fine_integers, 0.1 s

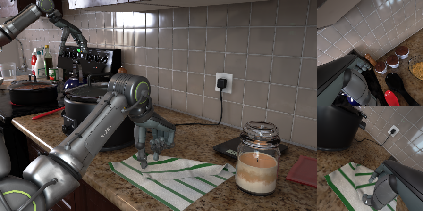R 506 -303 54, -2 -1 -100, 97 26 -2, 24, tips 18 27 148, 18 85 149, 8 52 88, -12 48 79, -25 46 70. L 689 496 307, 0 0 -100, -100 0 0, 114, tips 18 13 147, 25 -124 148, 5 -124 149, -15 -125 145, -33 -123 122. Camera 37 -846 403, 66 71 -26, 73 -68 0
50648,-30321,5437,-19070,-24807,256,2410,1801,2653,14794,1809,8475,14915,783,5211,8817,-1169,4780,7894,-2515,4649,7047,68885,49610,30663,22189,-22202,-13,11420,1788,1258,14701,2509,-12407,14843,479,-12448,14911,-1495,-12527,14466,-3344,-12295,12239

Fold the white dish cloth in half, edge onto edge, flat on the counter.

50331,-30472,4528,-19445,-24508,274,2439,1804,2638,14796,1777,8501,14907,773,5218,8744,-1173,4776,7844,-2488,4637,7047,68863,49619,30670,22198,-22215,-10,11420,1788,1258,14702,2509,-12407,14843,479,-12448,14911,-1495,-12527,14466,-3344,-12295,12239
